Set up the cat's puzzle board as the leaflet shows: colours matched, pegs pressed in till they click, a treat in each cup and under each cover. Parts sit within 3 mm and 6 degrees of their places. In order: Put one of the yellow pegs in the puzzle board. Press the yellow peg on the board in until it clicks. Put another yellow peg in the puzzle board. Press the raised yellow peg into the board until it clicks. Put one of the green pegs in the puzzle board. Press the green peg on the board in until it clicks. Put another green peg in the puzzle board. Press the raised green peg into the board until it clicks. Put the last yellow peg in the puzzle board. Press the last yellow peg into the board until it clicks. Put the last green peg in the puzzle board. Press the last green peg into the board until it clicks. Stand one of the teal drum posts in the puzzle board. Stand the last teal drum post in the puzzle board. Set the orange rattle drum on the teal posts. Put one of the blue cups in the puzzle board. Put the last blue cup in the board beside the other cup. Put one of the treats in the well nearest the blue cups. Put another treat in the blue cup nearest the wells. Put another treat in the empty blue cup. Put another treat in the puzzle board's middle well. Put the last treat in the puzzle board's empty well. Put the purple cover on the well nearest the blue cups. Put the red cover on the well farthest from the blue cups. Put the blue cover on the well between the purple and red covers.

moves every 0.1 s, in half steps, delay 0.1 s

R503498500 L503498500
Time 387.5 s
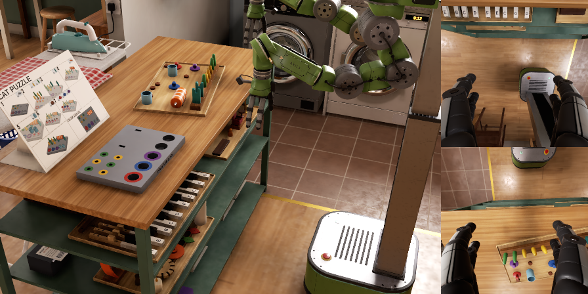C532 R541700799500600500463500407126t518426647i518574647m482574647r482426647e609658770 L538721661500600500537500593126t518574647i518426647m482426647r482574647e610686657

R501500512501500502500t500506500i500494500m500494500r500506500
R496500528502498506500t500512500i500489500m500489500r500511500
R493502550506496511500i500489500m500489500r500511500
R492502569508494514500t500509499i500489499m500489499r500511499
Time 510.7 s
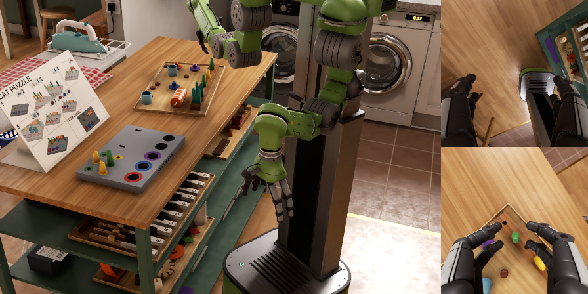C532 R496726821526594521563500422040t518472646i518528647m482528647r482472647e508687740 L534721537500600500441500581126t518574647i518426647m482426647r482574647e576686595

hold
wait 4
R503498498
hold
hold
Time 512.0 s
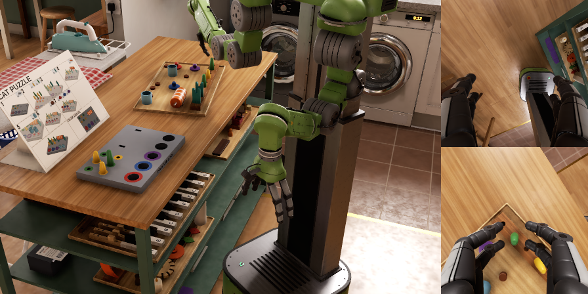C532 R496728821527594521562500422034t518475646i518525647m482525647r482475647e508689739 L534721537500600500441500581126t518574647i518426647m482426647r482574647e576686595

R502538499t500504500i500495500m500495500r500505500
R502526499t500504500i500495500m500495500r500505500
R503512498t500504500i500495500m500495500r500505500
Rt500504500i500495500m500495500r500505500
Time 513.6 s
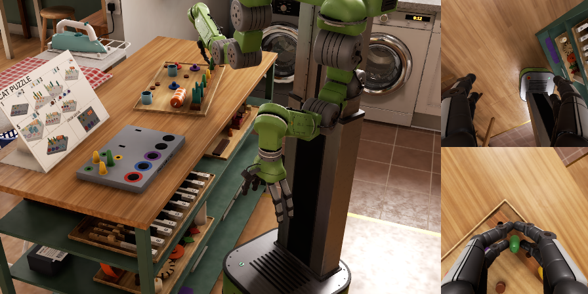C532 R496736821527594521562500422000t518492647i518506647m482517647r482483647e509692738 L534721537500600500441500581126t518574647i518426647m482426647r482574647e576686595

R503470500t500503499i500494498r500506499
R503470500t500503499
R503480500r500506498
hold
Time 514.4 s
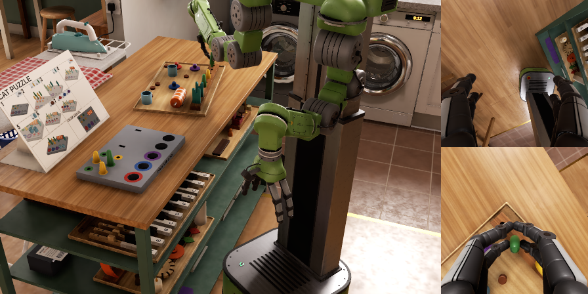C532 R496730821527594521562500422000t518492646i518505647m482516646r482485647e508689739 L534721537500600500441500581126t518574647i518426647m482426647r482574647e576686595

R485490494500494500500t500502499i500496498
R463484488500488500500t500499499i500502499m500496499r500504499
R438482482500480500500t500495500i500508500m500498500r500502500
R422484476499472498500t500494500i500510500r500501500
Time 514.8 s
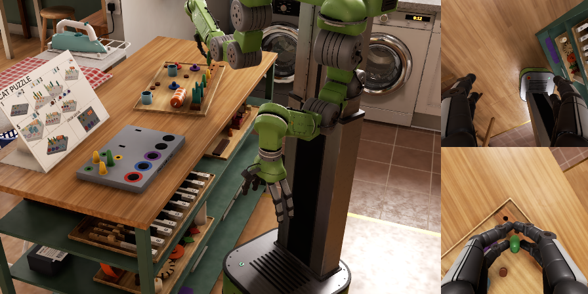C532 R491728819526594523567500426000t518491646i518506646m482516646r482484647e507689738 L534721537500600500441500581126t518574647i518426647m482426647r482574647e576686595

R407484467499466498500r500502500
R400482461498464501500m500497500
R399484453498464501500i500501500m500496500r500503499
R401484449498462501500r500504499
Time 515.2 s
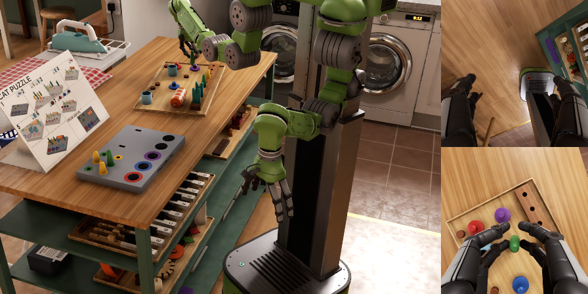C532 R471725813520594527583498444013t518486646i518514647m482516647r482484647e500687735 L534721537500600500441500581126t518574647i518426647m482426647r482574647e576686595

R405486444497462500500m500496499
R408486442497464500500r500505498
R410486438498464501500m500495498
R412484434498462501500
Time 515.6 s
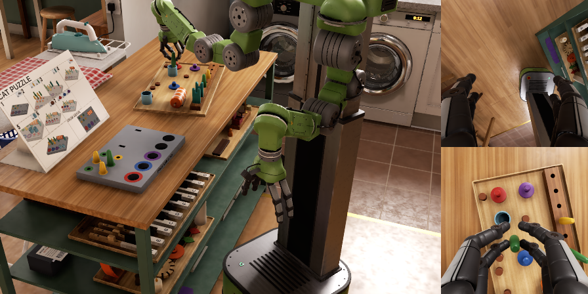C532 R450722801513594531595497468012t518486646i518514647m482516648r482484647e493686729 L534721537500600500441500581126t518574647i518426647m482426647r482574647e576686595

R416484428498462501500r500505498
R420486425498464501500m500494498
R424486420498464501500r500506498
R427486417498464501500
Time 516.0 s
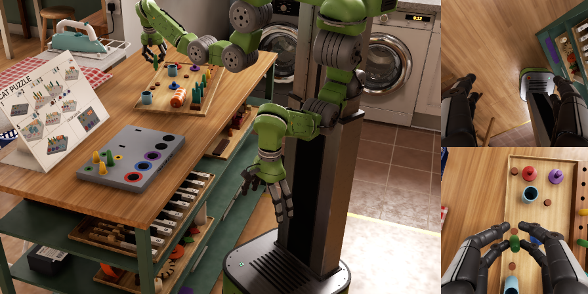C532 R431719786504594533600497495012t518486646i518514647m482516647r482484647e487685723 L534721537500600500441500581126t518574647i518426647m482426647r482574647e576686595

R430486415498464501500m500494497r500507498
R433486412498464501500m500493497
R437486410500464500500
R441486406500464500500
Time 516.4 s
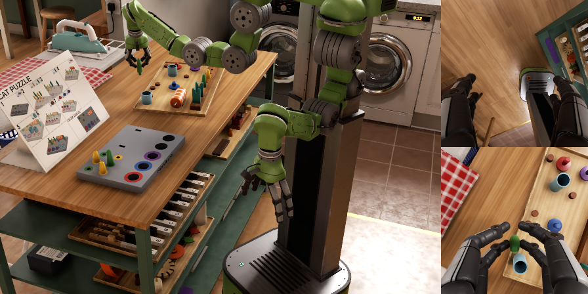C532 R415717768496595532598497522012t518486646i518514647m482515647r482484647e483684715 L534721537500600500441500581126t518574647i518426647m482426647r482574647e576686595

R446484406498464501500r500508497
R449484400498464501500
R454486399498464501500m500492497
R457488397497464500500r500509497
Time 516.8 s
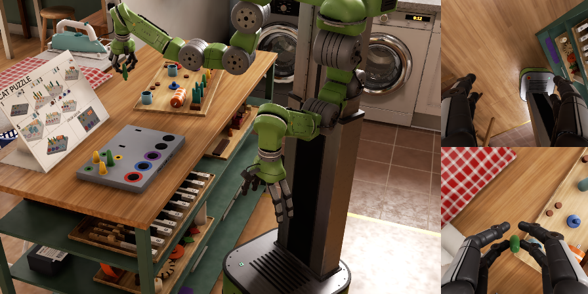C532 R403714747488595530588497546012t518486646i518514647m482515647r482485647e479683707 L534721537500600500441500581126t518574647i518426647m482426647r482574647e576686595

R461486396497464500500
R465486394498466501500
R467486394498466501500
R472486393498464501500m500491497
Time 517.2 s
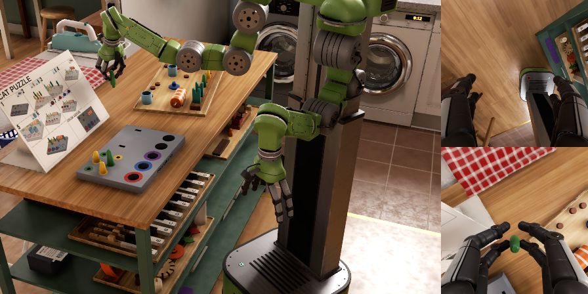C532 R393712722480595525571497570012t518486646i518514647m482515647r482485647e476681697 L534721537500600500441500581126t518574647i518426647m482426647r482574647e576686595

R476488393498464501500r500510497
R479490390498466501500
R484490389498466501500
R488490388498466501500m500490497r500510497
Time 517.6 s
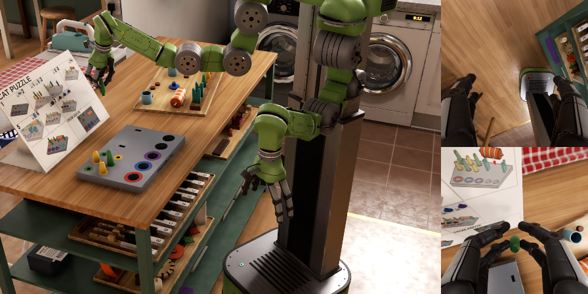C532 R388710702475595519554497584012t518486646i518514647m482515647r482485647e475680691 L534721537500600500441500581126t518574647i518426647m482426647r482574647e576686595

R490492387498466501500
R491492389498466501500
R497494390497466502500r500511496
R500494387497466502500m500489496
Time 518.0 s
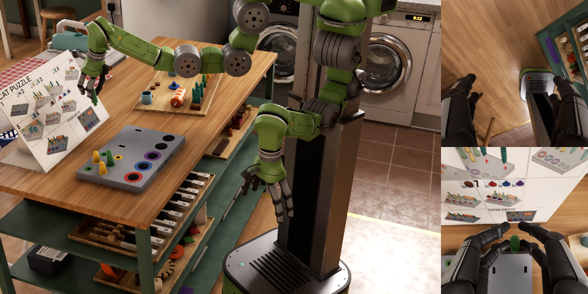C532 R385708678471595512532498595012t518486646i518514647m482515647r482485647e474679682 L534721537500600500441500581126t518574647i518426647m482426647r482574647e576686595

R503498388498466501500
R505500388498466501500
R507502390498468501500
R509506390498470501500
